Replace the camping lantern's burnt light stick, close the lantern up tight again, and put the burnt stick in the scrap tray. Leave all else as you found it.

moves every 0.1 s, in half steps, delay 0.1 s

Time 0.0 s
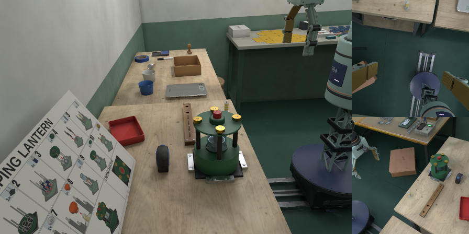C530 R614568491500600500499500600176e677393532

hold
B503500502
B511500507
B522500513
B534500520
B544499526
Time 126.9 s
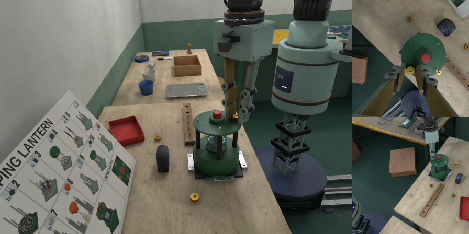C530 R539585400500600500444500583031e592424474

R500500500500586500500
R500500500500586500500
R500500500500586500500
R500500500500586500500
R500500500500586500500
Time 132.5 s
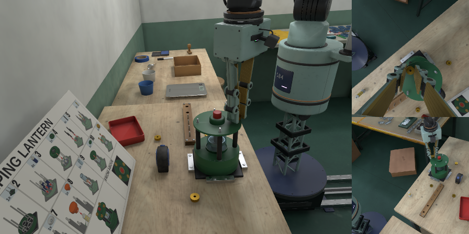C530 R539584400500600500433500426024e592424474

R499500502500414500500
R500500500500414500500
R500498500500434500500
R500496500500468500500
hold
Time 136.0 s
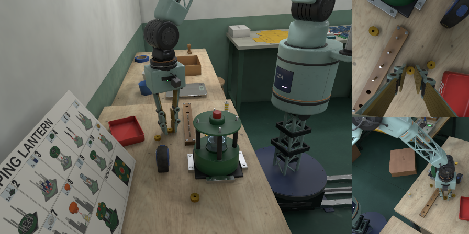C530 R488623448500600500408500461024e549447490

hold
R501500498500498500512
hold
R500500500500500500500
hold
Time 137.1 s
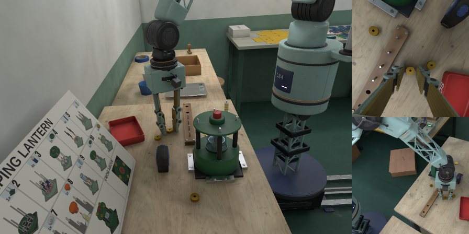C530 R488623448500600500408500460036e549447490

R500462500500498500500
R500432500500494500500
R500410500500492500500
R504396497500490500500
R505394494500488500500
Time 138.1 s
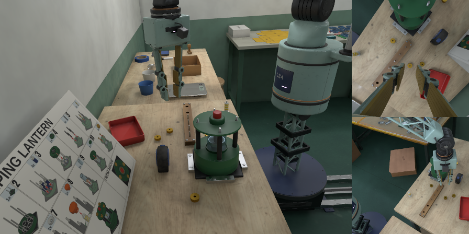C530 R495581440499600499416499446036e569423497

R559448424501488498500
R562462419501488498500
R565472416501486498500
R567484417501486498500
R566490415499488497500
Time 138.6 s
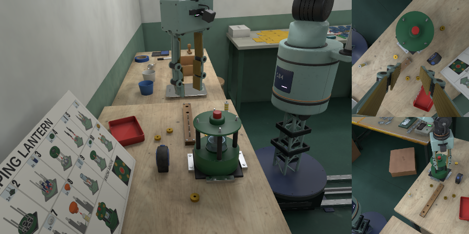C530 R511571420499600501423500436058e580420488

R566498415499488497500
R564506418498488499500
R552524432498488499500
R537544454496490498500
R516558477
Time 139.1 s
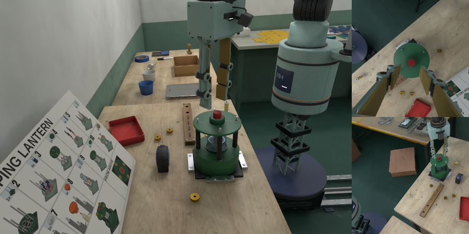C530 R525575401499600501430500429058e587424477

R505556494
R501544503
R499532502
R500518500
hold
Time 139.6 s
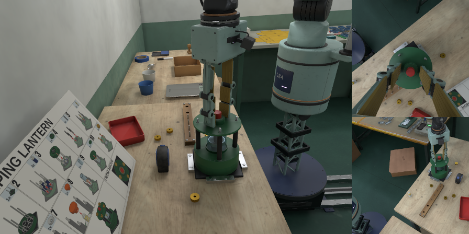C530 R526585400500600500430500428058e584429473

R500500500500500500500
R500500500500500500460
R500500500500500500460
R500500500500500500460
R500500500500500500460
R500500500500500500460
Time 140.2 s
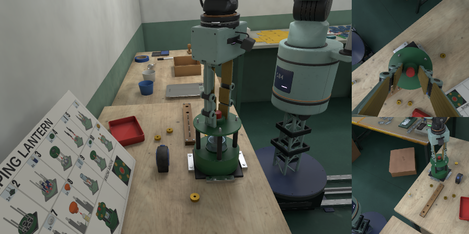C530 R526585400500600500430500428042e584429473

R500500500500500500490
R500500500500500500490
R500500500500500500490
hold
hold
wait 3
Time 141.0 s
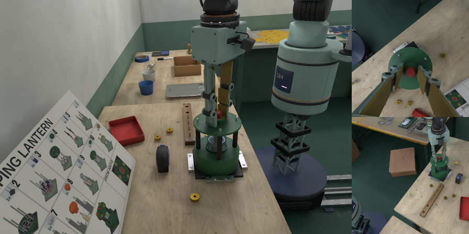C530 R526585400500600500430500428042e584429473

R500488500
R500472500
R500452500
R501444494
R507446470
R512454441
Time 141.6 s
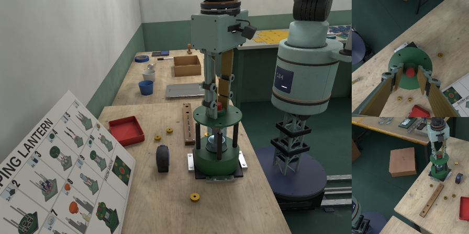C530 R526577400500600500430500428042e586425476

R520474412
R524494396
R525512389
R524526391
R522546399
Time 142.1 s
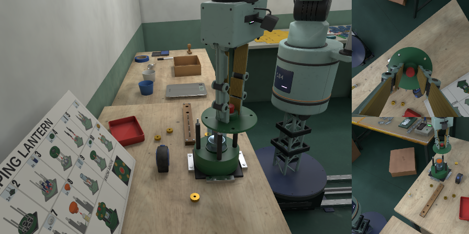C530 R531571379500600502430502429042e590433465

R520566409
R514588429
R511600447
R507610468
R505614482
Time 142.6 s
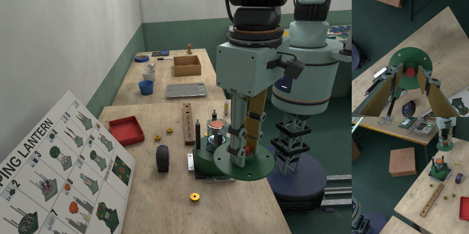C530 R535591357500600502430502428042e588456446

R501614494
R498608499
R499588502
R501564503
R501542503
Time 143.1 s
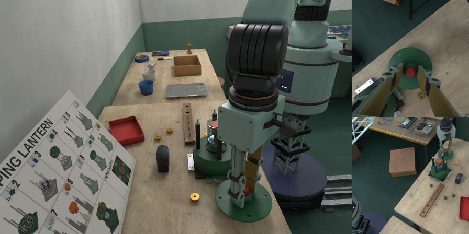C530 R536616356500600501430501428042e585467441

R499528502
R499516502
R500506500
hold
hold
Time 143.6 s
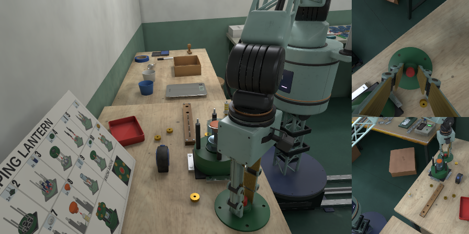C530 R536622356500600500430500428042e585470439

R500500500500500500516
hold
hold
hold
R500498500
R500482500
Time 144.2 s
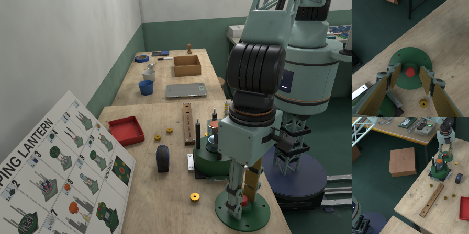C530 R536622356500600500430500428058e585470439

R500462500
R500432500
R499414502
R498398504
R498394508
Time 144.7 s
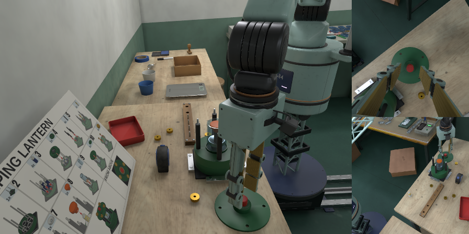C530 R536610356500600499430499428058e587462443

R494398520
R493402535
R488412554
R484424571503500499516
R481442585
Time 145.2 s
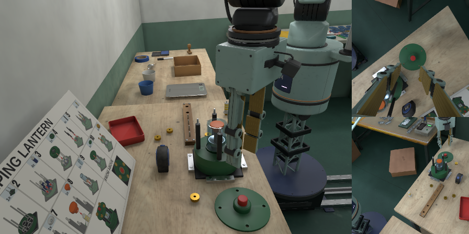C530 R534583365499600499430499429058e590442456

R479458595
R478476601
R477488603
R478502601
R479516590
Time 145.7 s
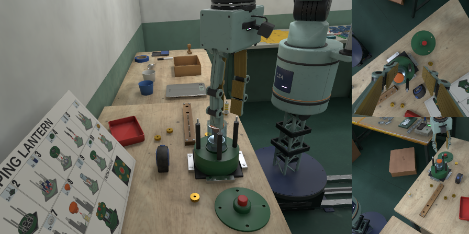C530 R528575389499600499430498429074e588427473

R486544562
R493566532
R498572508
R499560502
R502542501
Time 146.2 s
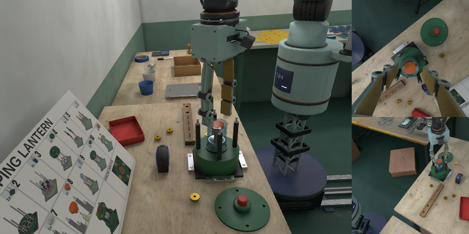C530 R526586400500600499430500428074e584429473

R502530501
R500516500
R500506500
hold
R500500500500500500480
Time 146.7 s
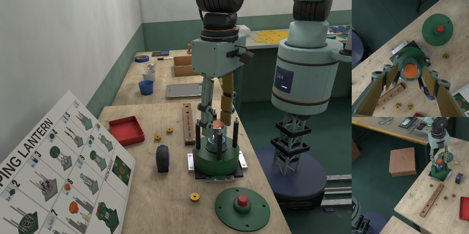C530 R526593400500600500430500429074e582432471

hold
hold
hold
hold
hold
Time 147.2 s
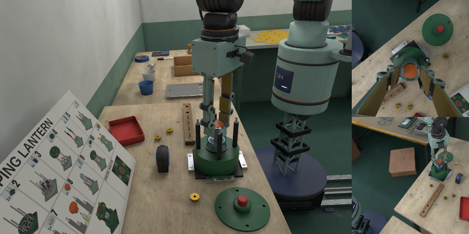C530 R526593400500600500430500429057e582432471

hold
R500500500500500500495
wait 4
R500486500
R500472500
R500450500
R500436500
R500412500
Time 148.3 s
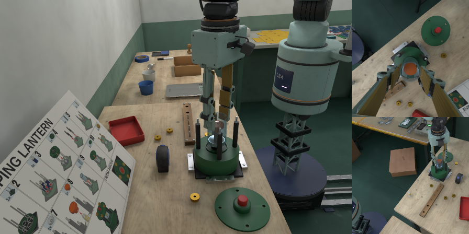C530 R526586400499600500430500429057e584430473

R500396500
R498396504
R491410513
R473436540
R454462568
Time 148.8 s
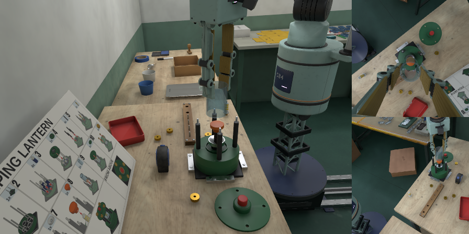C530 R524560404499600500430500428057e590418483

R439486588
R436496595
R437500598
R437502598
R437502598
